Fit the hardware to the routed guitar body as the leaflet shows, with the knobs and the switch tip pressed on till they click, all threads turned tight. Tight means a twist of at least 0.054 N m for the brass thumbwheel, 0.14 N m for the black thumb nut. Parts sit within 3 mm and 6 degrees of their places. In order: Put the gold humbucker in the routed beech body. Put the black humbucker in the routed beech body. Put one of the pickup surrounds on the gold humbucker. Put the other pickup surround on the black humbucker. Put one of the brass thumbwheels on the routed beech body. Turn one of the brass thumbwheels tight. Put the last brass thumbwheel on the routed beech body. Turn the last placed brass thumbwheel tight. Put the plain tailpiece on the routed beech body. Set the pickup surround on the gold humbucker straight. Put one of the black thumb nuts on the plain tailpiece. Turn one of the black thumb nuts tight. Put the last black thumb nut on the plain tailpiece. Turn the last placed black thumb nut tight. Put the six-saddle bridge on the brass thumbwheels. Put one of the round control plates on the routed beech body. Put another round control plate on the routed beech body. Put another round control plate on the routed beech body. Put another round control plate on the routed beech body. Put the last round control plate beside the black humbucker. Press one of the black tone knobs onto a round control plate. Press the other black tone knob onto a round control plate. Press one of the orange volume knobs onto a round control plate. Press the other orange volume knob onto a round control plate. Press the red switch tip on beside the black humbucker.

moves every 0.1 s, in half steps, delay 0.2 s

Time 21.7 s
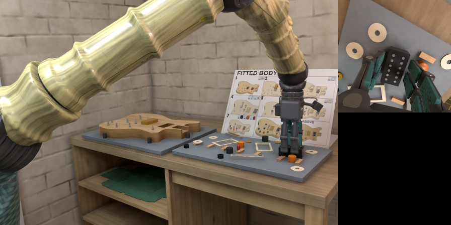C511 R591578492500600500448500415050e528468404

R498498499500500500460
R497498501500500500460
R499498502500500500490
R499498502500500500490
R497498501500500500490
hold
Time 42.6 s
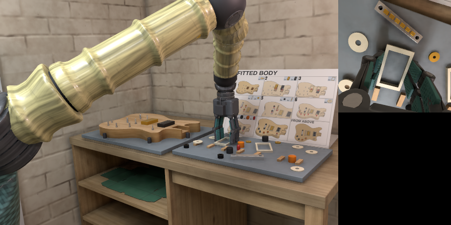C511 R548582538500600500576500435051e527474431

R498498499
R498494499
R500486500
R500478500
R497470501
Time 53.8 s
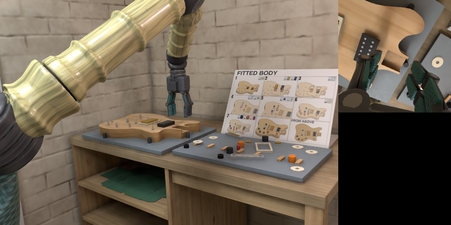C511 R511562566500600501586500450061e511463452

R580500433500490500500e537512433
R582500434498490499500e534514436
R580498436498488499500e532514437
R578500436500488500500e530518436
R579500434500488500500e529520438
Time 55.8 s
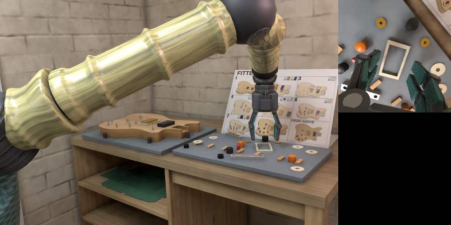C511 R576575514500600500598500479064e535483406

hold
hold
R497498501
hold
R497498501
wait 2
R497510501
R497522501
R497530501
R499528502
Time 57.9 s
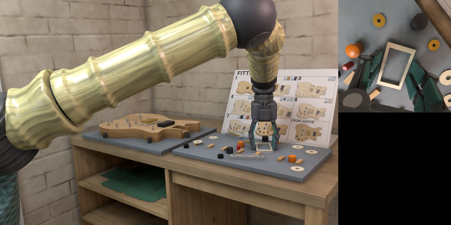C511 R575583514500600500598500480051e536485408

R497500501500500500490
R497500501500500500490
hold
hold
hold
hold
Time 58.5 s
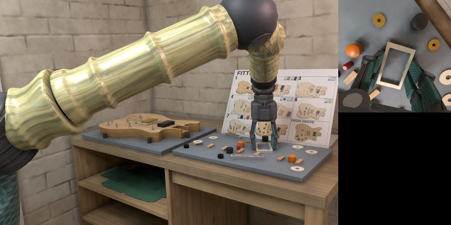C511 R575583514500600500598500480051e536485408

R499486502
R499468502
R497446501
R491430503e491478492
R474422519500504500500e488470504
R454430537497508501500e483464522
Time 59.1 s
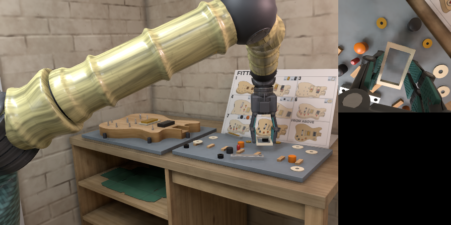C511 R575573515500600501598500480051e534482406

R436452554496510499500e480462542
R423478562496514499500e479468553
R418494566498514499500e479472558
R417500565498514499500e477474561
R418500563498514499500e474476565
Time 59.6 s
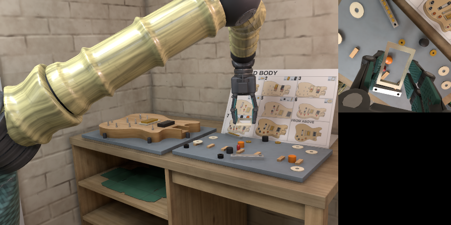C511 R557562529501600498595498469051e529472417

R418498566498514499500e472478565
R418498566498514499500e471480567
R420498564498514499500e469482568
R418498563497514501500e467484569
R418500563497512501500e463486571
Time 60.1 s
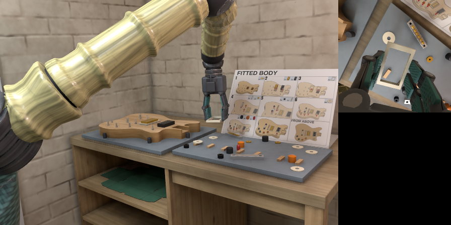C511 R535562547502600495590496456051e520466436

R418500566498512499500e461488570
R418498566498514499500e458490571
R418498566498514499500e456492571
R420500564498514499500e454494570
R421500563498514499500e452498569
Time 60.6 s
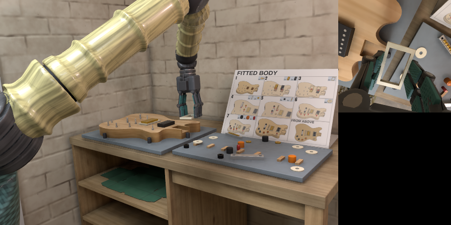C511 R512562565503600492583494445051e509463456

R424504560497514498500e452502566
R434510553498512499500e459506559
R448514543500510500500e468506546
R466518526e483510530
R482520512e493512517
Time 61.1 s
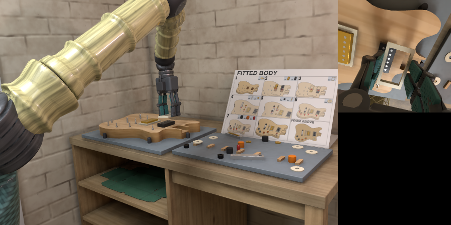C511 R493564580503599490576491436051e496463473

R495512504e498506506
Re502502501
R498498499
hold
hold
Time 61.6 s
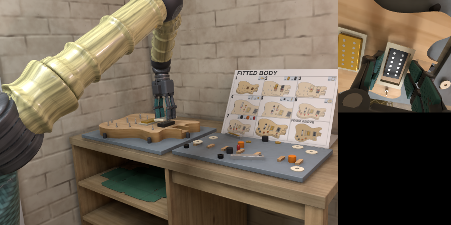C511 R491567581503599490576492435051e496465475

hold
R501500498
hold
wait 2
R500504500
R500508500
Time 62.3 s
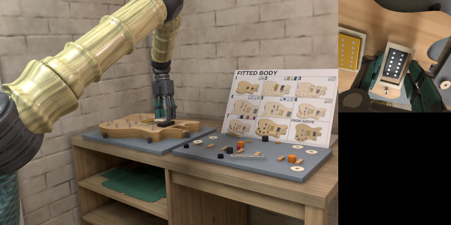C511 R491567581503599490576492435051e496465475

R499510502
R500508500
R501504496
R500502493
R499502494504500501500
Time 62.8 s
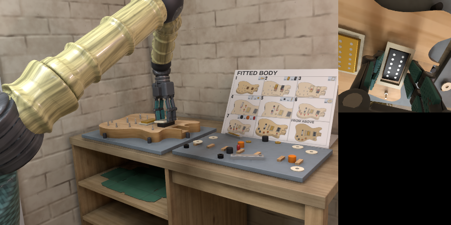C511 R491569581503599490576492435051e496465475

R499504497511500502500
R502504497515500503500
R501506496512500503500
R498510499508500503500
R499516502
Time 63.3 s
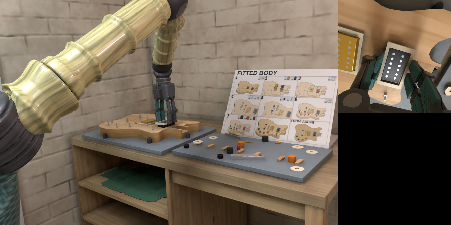C511 R491570580501600499576499435051e500464470

R501514503
R499508502
hold
hold
R500500500
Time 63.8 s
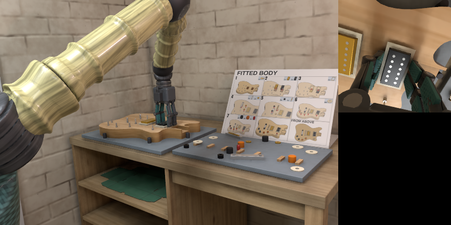C511 R491573580500600500576500435051e500465471

hold
R500500500500500500510
hold
hold
hold
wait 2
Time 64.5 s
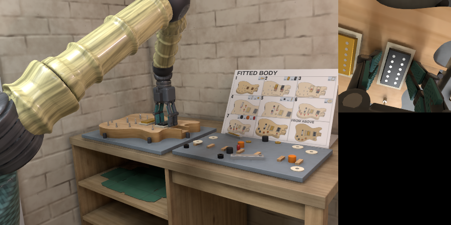C511 R491573580500600500576500435061e500465471

R500484500e503498495
R501468498e502492489
R513454492e503484481
R530448484500500500492e510482471
R558462466e524488456
R583482454500498500492e538500446
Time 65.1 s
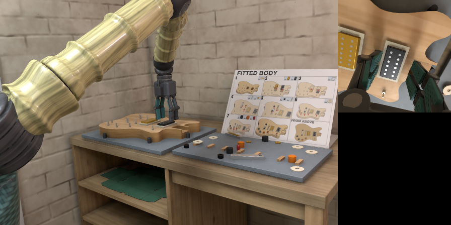C511 R495564579500600500576500435055e501462466

R594496447e543508445
R594500447500498500494e541510445
R592500448e538512446
R592498448498500499495e537514448
R594498447498500499500e535516451
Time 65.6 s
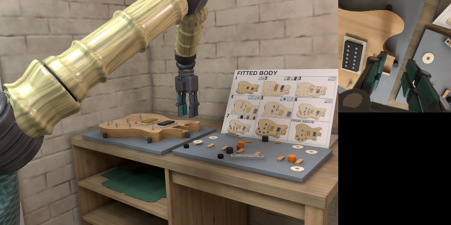C511 R519562565500600501577500436041e513464451

R594500447500498500496e532516452
R592500448e529516452
R592500448e527518455
R592502448498498499500e526520460
R591504449e524520463
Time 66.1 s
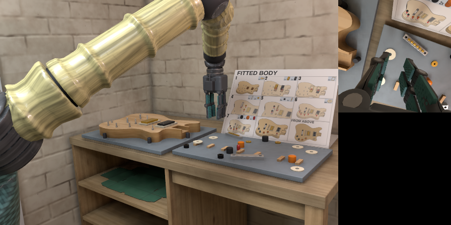C511 R546562550500600501577501437031e522469437

R583512454e523524469
R572524459
R553536470501498498500
R535544480
R517542489
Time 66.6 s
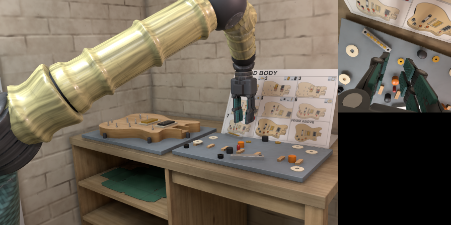C511 R567567539499600501578501438031e528476430

R504530498
R500514500
hold
R497498501
hold
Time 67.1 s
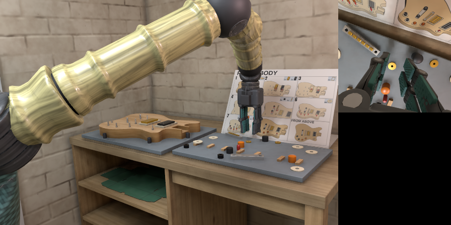C511 R570574537500600501579500438031e529479430

hold
hold
hold
R497498501
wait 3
R499512502
R498524503e506514506
R498532503e507518504
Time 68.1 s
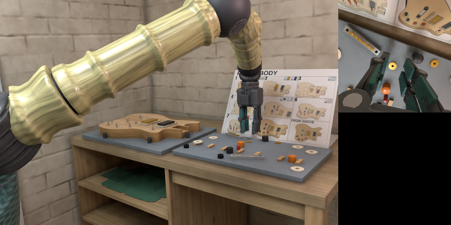C511 R570575537500600501579500438031e529479430

R499532502e506516506
R498526499
R498518499
R498510499
hold
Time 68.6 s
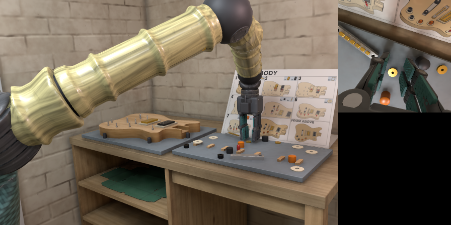C511 R569583538500600501579500438031e530482432

hold
R500502500500500500468
hold
hold
R497502501
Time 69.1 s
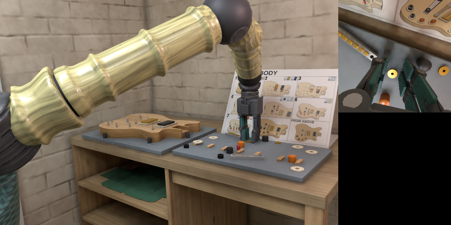C511 R570583538500600500579500438018e530482432

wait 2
R497488501
R497470501
R496442502
R488424507e490472493
R467424517498492499500e487472498
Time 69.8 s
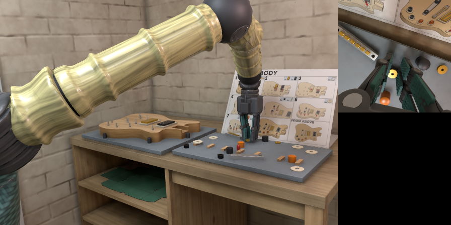C511 R569579538500600501579500438018e529479431

R449438526498482499500
R429460539500472500500
R415482545499466502500
R408494550499464502500e485492533
R406498553500462500500e486496536
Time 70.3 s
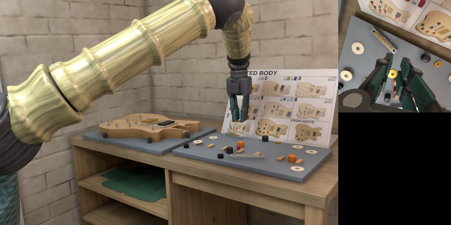C511 R556563545500600500587500452017e525472434

R406500553500462500500e484494540
R406498553500464500500e481494543
R403500553502464501500e480496545
R404500552502464501500e478498545
R406498553500464500500e475498548
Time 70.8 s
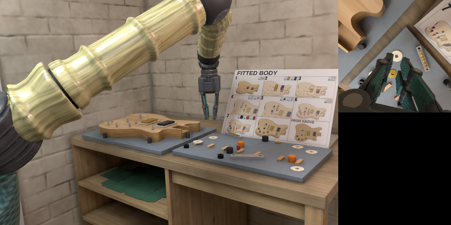C511 R531563559501600500599499485017e519470445

R406500553500464500500e475500553
R406500553502464501500e473502552
R404498552502464501500e470504552
R404498552500464500500e468504556
R406500553500464500500e467506557
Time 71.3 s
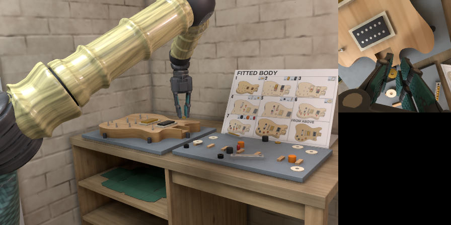C511 R504563573500600500598500520017e512470460

R406500553502464501500e465508556
R405500550502462501500e463510557
R405500550500464500500e459510559
R407498551500464500500e456512560
R411500549502464501500e458514554
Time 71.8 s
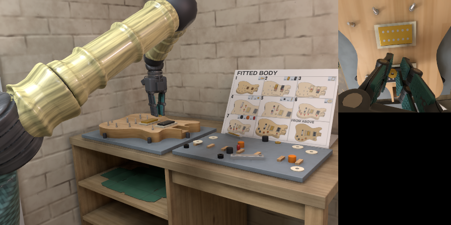C511 R478563588500600500585500553017e501472476

R419502543502464501500e461516549
R434500535500470500500e468516541
R450502529500478500500e474512533
R462504521502488501500
R474504514
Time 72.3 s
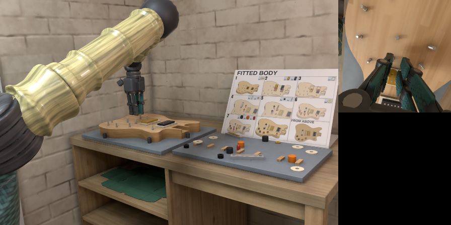C511 R456563599500600499564500577017e490476489

R487502506
hold
hold
hold
hold
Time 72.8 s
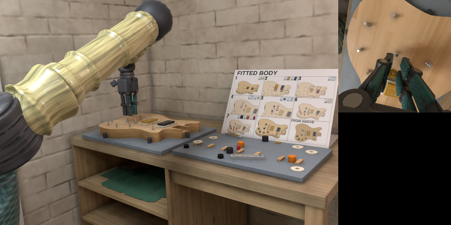C511 R452564602500600500562500579017e488477491

hold
R500500500
R501500498
hold
R500500500
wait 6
R506506494
R515510488
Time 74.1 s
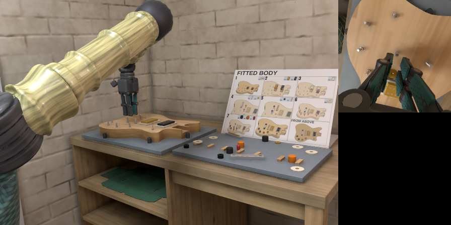C511 R452564602500600500562500579017e489477491

R514512490
R509512494
R504514498
R500516500
R500518500
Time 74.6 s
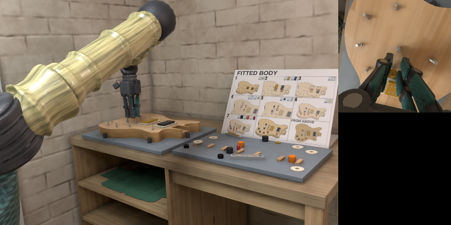C511 R454567600500600500562500579017e491477489

R500518500
R498514499
R498508499e503510502
hold
R500502500
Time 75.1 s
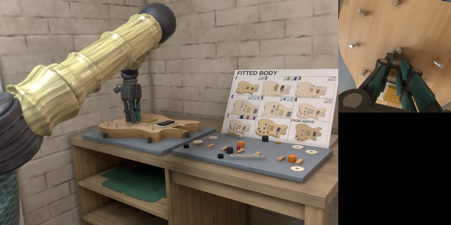C511 R454571600500600500562500579017e491479490

hold
hold
R502502504498540499500
R507502507498582499500e476478508
R510502507498598499500e477476506
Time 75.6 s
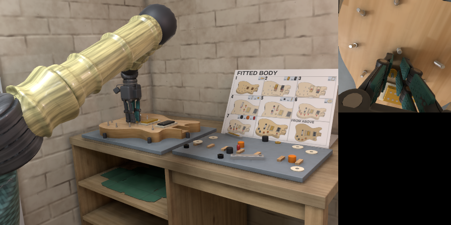C511 R455571600500600500571500571017e490478491

R511502505498598499500e475476505
R511502502498598499500e472472503
R512502500501598498500e473470501
R511500498501596498500e474470500
R510500495500594500500e473470501
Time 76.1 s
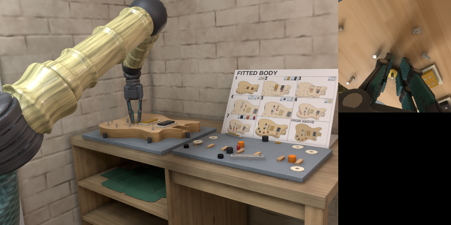C511 R458571601500600500599500485017e483471491

R508500495498582499500e473474501
R505500496498562499500
R502500497500534500500
hold
hold
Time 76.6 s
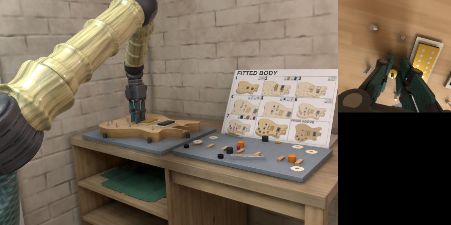C511 R460572600500600500569500428017e478465491

R499500502498500499510
R499500502500500500507
hold
hold
R500500500500492500500
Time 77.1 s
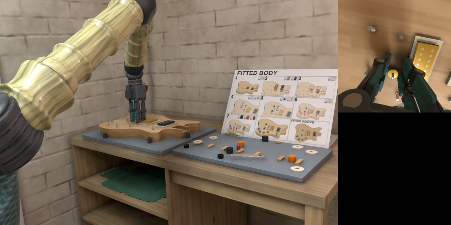C511 R460572600500600500569500427025e477465491

R493500503500452500500
R489500505500410500500e529530500
R489500505500392500500e536538500
R488500504500390500500e533536500
R484500499500390500500e529532500
